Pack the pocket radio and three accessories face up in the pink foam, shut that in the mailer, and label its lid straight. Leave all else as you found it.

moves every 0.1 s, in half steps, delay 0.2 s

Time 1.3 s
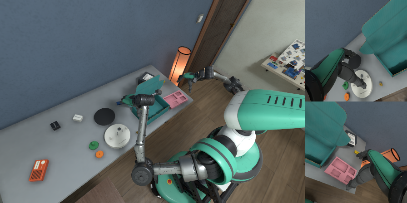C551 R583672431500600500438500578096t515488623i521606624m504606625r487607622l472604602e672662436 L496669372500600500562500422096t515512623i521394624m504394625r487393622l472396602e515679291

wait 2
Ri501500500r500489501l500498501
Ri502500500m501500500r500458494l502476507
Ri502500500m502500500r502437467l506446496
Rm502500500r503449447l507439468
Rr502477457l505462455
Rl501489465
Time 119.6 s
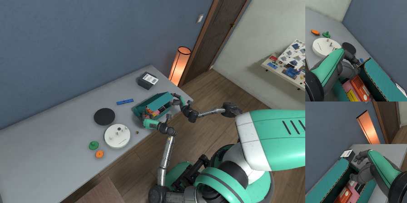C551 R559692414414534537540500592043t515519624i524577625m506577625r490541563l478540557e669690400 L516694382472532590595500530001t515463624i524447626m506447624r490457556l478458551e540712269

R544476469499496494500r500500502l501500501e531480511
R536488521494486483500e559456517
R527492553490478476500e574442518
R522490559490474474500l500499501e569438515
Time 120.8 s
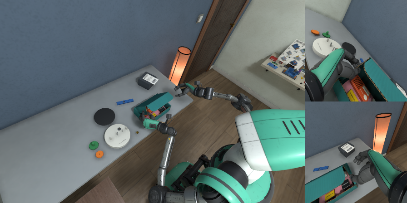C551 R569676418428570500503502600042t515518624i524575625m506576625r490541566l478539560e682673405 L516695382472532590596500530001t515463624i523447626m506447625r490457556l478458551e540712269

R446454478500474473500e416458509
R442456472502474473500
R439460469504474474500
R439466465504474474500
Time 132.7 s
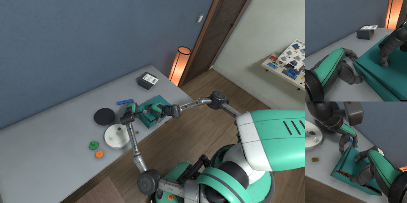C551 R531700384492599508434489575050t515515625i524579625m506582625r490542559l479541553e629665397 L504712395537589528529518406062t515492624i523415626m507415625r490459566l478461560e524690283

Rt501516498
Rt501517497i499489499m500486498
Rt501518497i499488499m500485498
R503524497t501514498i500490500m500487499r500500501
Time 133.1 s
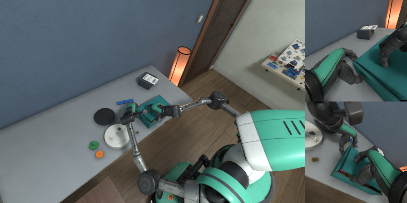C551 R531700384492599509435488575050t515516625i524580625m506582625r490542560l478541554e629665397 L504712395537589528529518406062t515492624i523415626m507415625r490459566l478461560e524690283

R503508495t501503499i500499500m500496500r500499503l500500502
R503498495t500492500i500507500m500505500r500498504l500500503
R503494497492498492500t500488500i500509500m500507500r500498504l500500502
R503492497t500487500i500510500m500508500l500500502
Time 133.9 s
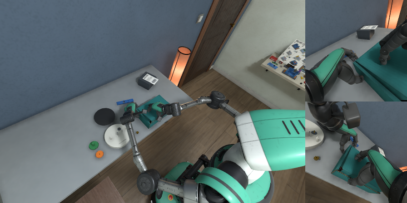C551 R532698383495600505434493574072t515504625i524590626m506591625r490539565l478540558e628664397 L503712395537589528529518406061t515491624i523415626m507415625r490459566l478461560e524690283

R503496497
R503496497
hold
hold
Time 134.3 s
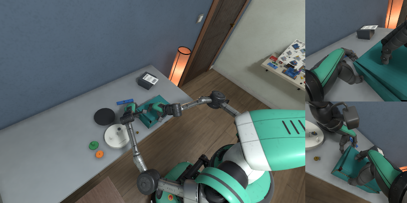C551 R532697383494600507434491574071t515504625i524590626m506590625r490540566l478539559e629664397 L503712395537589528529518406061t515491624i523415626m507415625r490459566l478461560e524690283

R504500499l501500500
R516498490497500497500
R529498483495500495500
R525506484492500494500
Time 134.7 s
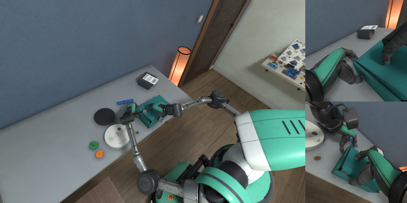C551 R533697382495600506434492574071t515504625i524590626m506590625r490540566l479539559e629664398 L503712395537589528529518406061t515491624i523415626m507415625r490459566l478461560e524690283

R512516491492500494500e502502502
R505522495494500493500e500502498
R503522495492500494500e500506498
R503520495492500494500
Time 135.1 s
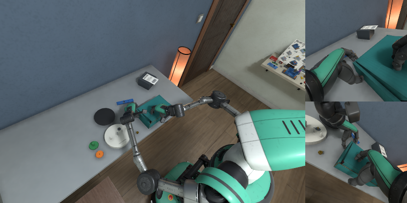C551 R537699379499600502433498575071t515504625i524590626m506590625r490540566l479539559e630665399 L503712395537589528529518406061t515491624i523415626m507415625r490459566l478461560e524690283

R503518497492500494500m500498501
R502514498m500497501
R500512500
Rm500497500
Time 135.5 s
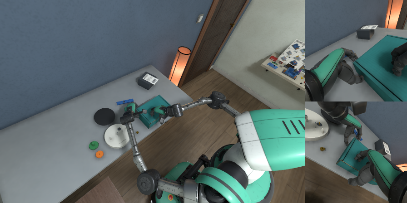C551 R538703378503600497434504575071t515504625i524590626m506591625r490540566l479539559e630666398 L503712395537589528529518406061t515491624i523415626m507415625r490459566l478461560e524690283

Rm501496501
hold
hold
R502490498497500497500t500504500i500495500m500494500
R503470503500500498500t500510500i500489500m500489500
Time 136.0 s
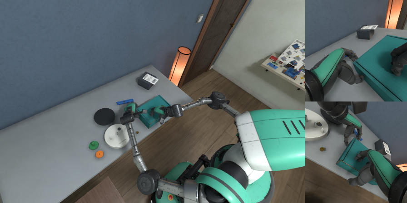C551 R538703379502600498434503575071t515504625i524589626m506590625r490540566l479539559e630666398 L503712395537589528529518406061t515491624i523415626m507415625r490459566l478461560e524690283

R505456538508496508500t500510500m500490500
R510456572516490517500t500503500i500496500m500495500
R515460591521490522500t500503500i500498500m500497500
R516464595521490522500t500503500e568488529
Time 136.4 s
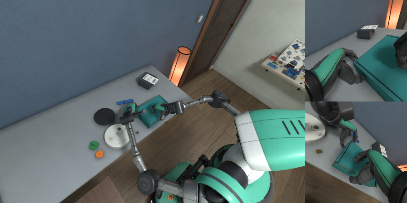C551 R538697384499600502432498573051t515513625i524579626m507580625r490540566l479539559e632664399 L503712395537588528529518406061t515491624i523415626m507415625r490459566l478461560e524690283

R513468593519490520500e569490525
R511472594519490520500t500504499i500496499m500497499e566496520
R514476595517492521500t500501500i500499500m499500500
R514478597517492521500m500501500
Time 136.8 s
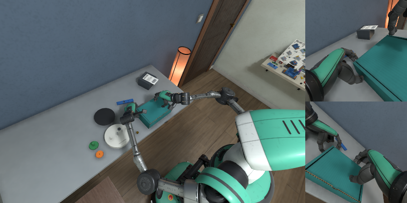C551 R541689405483597516428476566047t515516625i524578626m506578625r490540566l479539559e646662406 L503712395537589528529518406061t515491624i523415626m507415625r490459566l478461560e524689283

R515480599517492521500i500502500
R515486599518490523500
R515488599518490523500
R515490599518492523500e543506500
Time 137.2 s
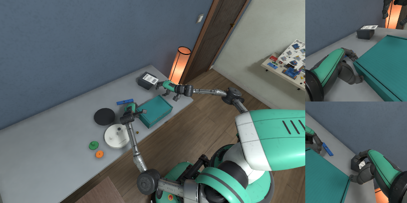C551 R543684427467591527429458557046t515516625i524577625m506578625r490540566l479539559e659663408 L503712395537589528529518406061t515491624i523415626m507415625r490459566l478461560e524690283

R515494599516492525500
R514498597516490527500
R512504590516490525500
R510506578516492523500
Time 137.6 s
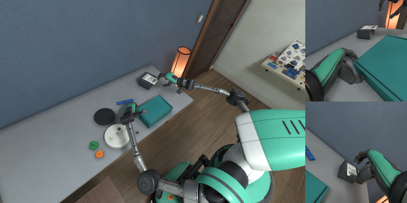C551 R545682449450579535435439545047t515516625i524578625m506578625r490540566l479539559e669665408 L503712395537589528530518406061t515491624i523415626m507415625r490459566l478461560e524690283

R506506552510494516500
R504504526504496509500
R502498510503498505500
hold
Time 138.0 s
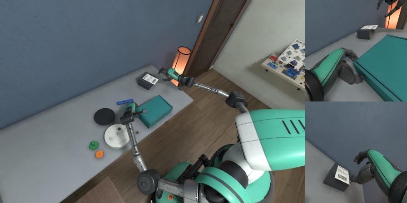C551 R547682464438568538442427535047t515516625i524578625m506578625r490540566l479539559e670670407 L503712395537589528529518406061t515491624i523415626m507415625r490459566l478461560e524690283

hold
hold
hold
R494530501t500503500i500497500m500497500
R491560504t500509500i500492500m500492500
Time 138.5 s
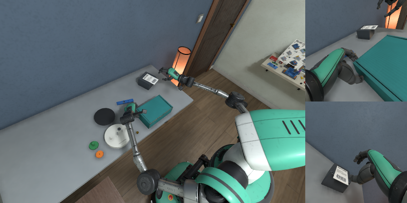C551 R547682464436567539443426534047t515516625i524578625m506578625r490540566l479539559e670671407 L503712395537589528529518406061t515491624i523415626m507415625r490459566l478461560e524690283

R489576505t500504499i500495500m500495500
R487570505t500507499r500500499
R481556508t500502500i500499500m500498500r499500500
R478540511t500503500i500496500m500495500
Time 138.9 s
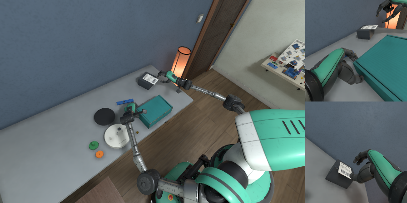C551 R545693465436567538443426534035t515522625i524572625m506572625r490540566l479539559e667678405 L503712395537589528529518406061t515491624i523415626m507415625r490459566l478461560e524690283

R474524514t500503500
R474512514i500496500m500496500
R486502509t500505499i500499500m500498499
R497500503t501512497i499495499m500494498r500500498l500500498
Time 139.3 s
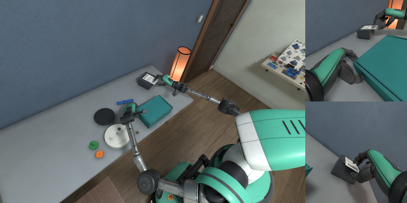C551 R540702468436567538443426535028t515525624i524569625m506568625r490540566l479539559e660684402 L503712395537589528529518406061t515491624i523415626m507415625r490459566l478461560e524690283

Rt500501500i500499500m500499500r501500500l500500501
Rt500505499i500496499m500497499r500500499l500500499
Rt499496502i500500501m500500501r500500501l500500501
Rt500500501i500497501m500497501
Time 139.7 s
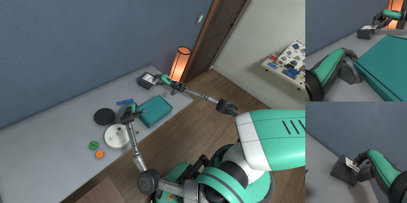C551 R539703469436567539443426535015t516534622i523565625m506564624r490540565l479539558e657684402 L503712395537589528529518406061t515491624i523415626m507415625r490459566l478461560e524690283

Rt500500501
Rt500503501i500495500m500496501
Rt500504500i500494500m500495500
Rt500504500i500494500m500495500
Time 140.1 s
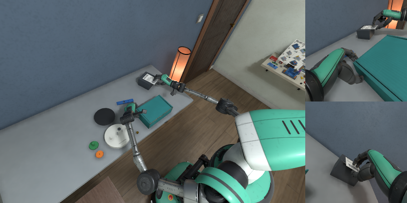C551 R538703469436567539443426535015t515532624i524563626m506562625r490540566l478539559e657684402 L503712395537589528529518406061t515491624i523415626m507415625r490459566l478461560e524690283

Rt500505500i500494500m500494500
Rt500504500i500494500m500495500
Rt500505500i500494500m500499500
Rt500504498i499497498m500496498
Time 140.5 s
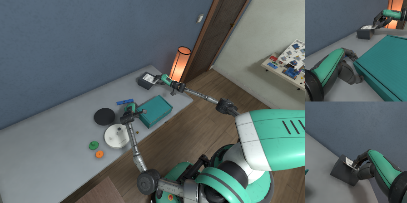C551 R538703469436567539443426535005t515536625i524556626m506556626r490540566l478539559e657684402 L503712395537589528529518406061t515491624i523415626m507415625r490459566l478461560e524690283

Rt501513495i498494496m499493496r500500498l501500499
Rt502520492i497490495m499490495r500500497l501500497
R500500500t502521492i498489496m499489495
R503492497i498488496m499488494r500500497l501500497
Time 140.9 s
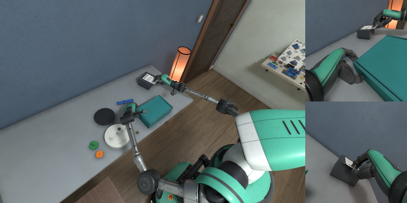C551 R538702469436567539443425534002t515537624i524554626m507555626r490540565l479539559e657684402 L503712395537589528529518406061t515491624i523415626m507415625r490459566l478461560e524690283

R507476496t502516493r500500497
R513458493i497488495l501500498
R516442490r500500497l500500498
R516432490l500500498
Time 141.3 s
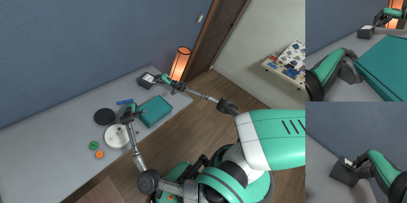C551 R538701469436567539443425534000t515542623i524554626m506554625r490540562l479539556e658682403 L503713395537589528530517406061t515491624i523415626m507415625r490459566l478461560e524690283

R514426491r500501497l500500498
R515428493e526440517
R515436493l500501499
R511452493
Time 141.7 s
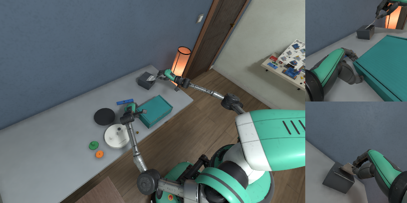C551 R542686467436567539443425534000t515542623i524552625m506552625r490540558l479539553e664674406 L503712395537589528529518406061t515491624i523415626m507415625r490459566l478461560e524690283

R505476495r500501499l500501499
R500488500
hold
Rr499501499l500501499
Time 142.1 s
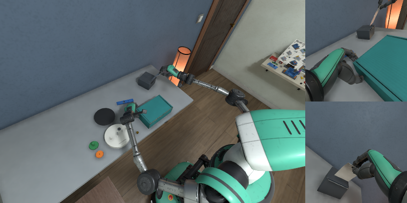C551 R544676465436567539443425534000t515542623i524552625m506552625r490541557l478540552e668665408 L503712395537589528529518406061t515491624i523415626m507415625r490459566l478461560e524689283

hold
hold
hold
R495490458500506502500
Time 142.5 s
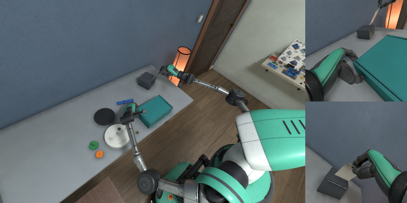C551 R544676466436567539443426534000t515542623i524552625m506552625r490542556l478541551e668665408 L503712395537589528529518406061t515491624i523415626m507415625r490459566l478461560e524689283

R487482417501514506500
R485480399503516505500e500544490
R485484399503516505500e490532492
R485492399503516505500e482532492
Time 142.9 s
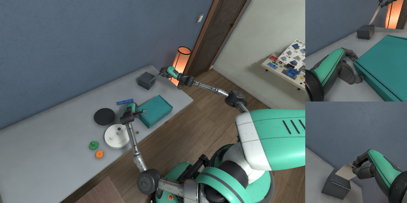C551 R543674457437566542446425537000t515542623i524552625m506552625r490542556l478542551e669670407 L503712395537589528529517406061t515491624i523415626m507415625r490459566l478461560e524689283

R485498399503514505500e473532490
R485502399503514505500e464530488
R485504399503514505500
R485510399503514503500
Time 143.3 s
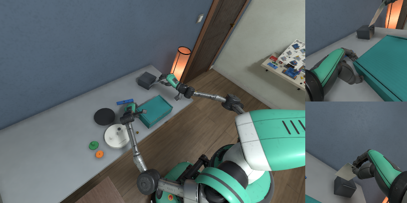C551 R540672436440562550453422541000t515542623i524552625m506552625r490542556l478542551e665677405 L503712395537589528529517406061t515491624i523415626m507415625r490459566l478461560e524690283

R485514401503516503500
R485518409505516503500e441530475
R488520421505512503500e447524475
R491516445503508503500
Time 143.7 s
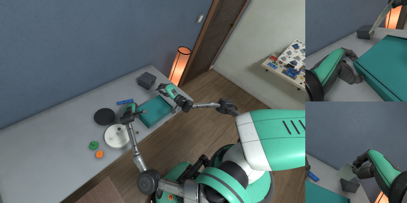C551 R537673417443559557459420543000t515542623i524552625m506552625r490542556l478542551e654684401 L503712395537589528529518406061t515491624i523415626m507415625r490459566l478461560e524690283

R495510470500506502500
R499502488
R501500494t502515494i497489495r500501500
R500500498
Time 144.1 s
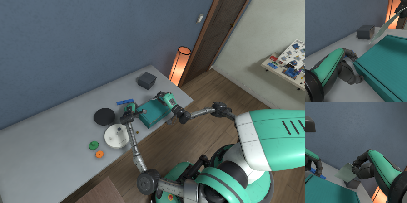C551 R535677403447556563466417545000t515542623i524552625m506552625r490542556l478542551e646689397 L503712395537589528529518406061t515491624i523415626m507415625r490459566l478461560e524690283

hold
hold
hold
R502512498 L496484493t500494500i500505500m500506500
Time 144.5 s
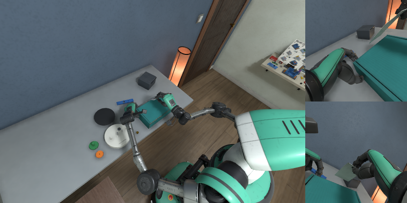C551 R535677402447557563466418545000t515542623i523551625m506552625r490543556l478542551e646689396 L503712395537589528529518406061t515491624i523415626m507415625r490459566l478461560e524690283

R503524497 L493466489t500488500i500510500m500511500
R503528497 L490454490500502500500t500488500i500511500m500512500
R503524497 L493452495498502500500t500489500i500512500m500512500
R506524492 L509454510489504507500t500491500i500513500m500512500
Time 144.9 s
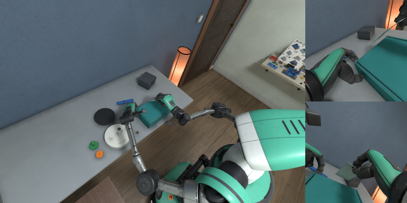C551 R535680402447557563465418545000t515542623i523551625m506552625r490543556l478542551e646690396 L502709394537589528530518406051t515486624i523420626m507420625r490459566l478461560e523689282

R513526487 L529458526479506515500t500491500i500512500m500511500
R520532479e516510498 L544464533474508520500t500491500i500507499m500505500
R523536476 L555470533472506523500t500497500m500503500
R521540477 L561476533474506522500t500497500i500501500
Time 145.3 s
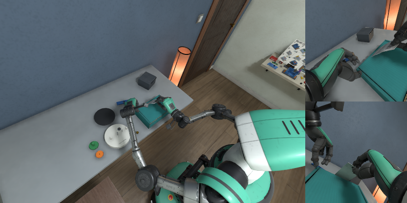C551 R536685400447556563466417545000t515542623i523551625m506552625r490543556l478542551e648693395 L503700395535591522527513405026t515475624i524434626m507434625r490459566l478461560e521682287

R516540482 L563480533474508522500t500497499i500503500m499504499
R509536488 L561484531474510520500t500499500i500501500m500501500e523452563
R506530492 L556486530475512518500t500499500
R505520495 L549488526477514516500i500498500
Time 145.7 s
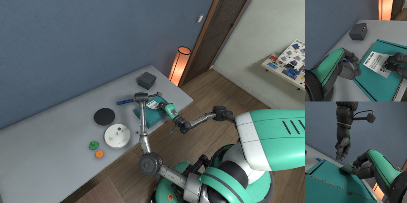C551 R541694395447556563466417545000t515542623i523551625m506552625r490543556l478542551e652696393 L516694402518598499520496402014t515468624i524439625m506439625r490459566l478461560e524673300

R502510498t502514495 L540490522481514515500i500499500m500499500
L525494513488510509500
L513496505493506506500
R500500500 L505498503
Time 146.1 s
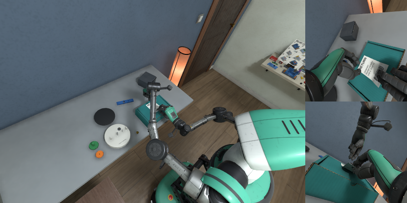C551 R542699394447556563466418545000t515542623i523551625m506552625r490543556l478542551e653698392 L525692407507598482513482403013t515468624i524439625m507439625r490459566l478461560e531664312

hold
hold
hold
L503520493500498500500
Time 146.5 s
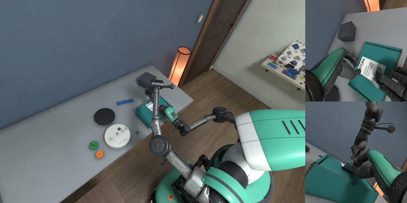C551 R542699394447557563465418545000t515542623i523551625m506552625r490543556l478542551e653698392 L528692408502597478510478403014t515467624i524439625m506439625r490459566l478461560e533662315

L505542487
L505546487
L506538490
L505528495
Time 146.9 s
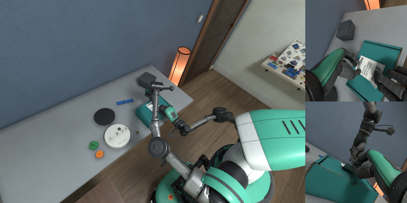C551 R542699394447557563465418545000t515542623i523551625m506552625r490543556l478542551e653698392 L528696407502597478511478403014t515467624i524439625m506439625r490459566l478461560e532665313

L504522499
hold
hold
Li501498501
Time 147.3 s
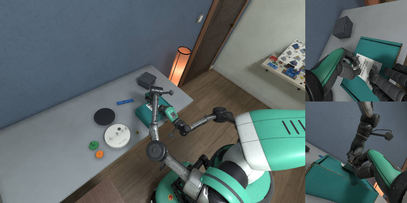C551 R542699394447557563465418545000t515542623i523551625m506552625r490543556l478542551e653698392 L529702406502598478511478403013t515467624i523440625m506439625r490459566l478461560e531669311

hold
Rt501511496i498491496m500494497
Rt500504499i499497499m500498499 Li501497501
Rt500499500i500501500m500501500 L502504498
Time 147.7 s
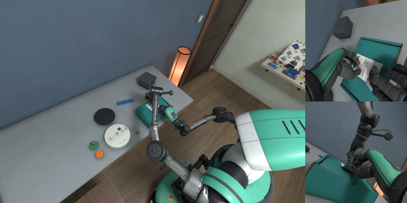C551 R542699394447557563465418545000t515542623i523551625m506552625r490543556l478542551e653698392 L529702406502598478511478403013t515467624i523441625m506439625r490459566l478461560e531669311

Rt500499500i500501500 Li501496501
Rt500498500i500502500m500502500
R502500498t500497500i500503500m500503500
Rt500494500i500507500m500506500r500499501l500499501 Li501496502
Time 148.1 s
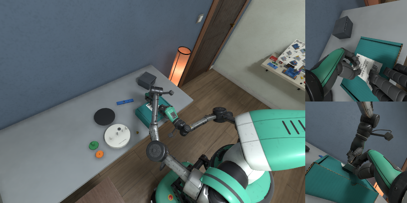C551 R542699394447557563465418545000t515540623i523553625m506554625r490543556l478542551e653698392 L529702406502598478511478403013t515467624i524440625m506439625r490459566l478461560e531669311

R505500495t500492500m500506500r500497503
R510498490t500492501i501505500r500498506l501498505
R516498480t500494501r500499504l501499504e507498503 Li501495501
R526498480t501496501r500500503
